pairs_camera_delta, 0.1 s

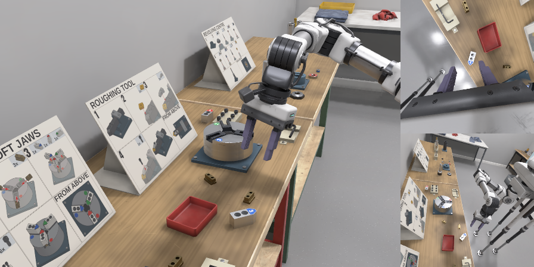R 130 36 970, -23 91 34, -75 -39 53, 52. Base. Camera 688, -1 -90 -43

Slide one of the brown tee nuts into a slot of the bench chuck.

position x=-38 y=+43 z=-5 rotation rx=+1.4 ry=-1.5 rz=-3.8 grip=-8
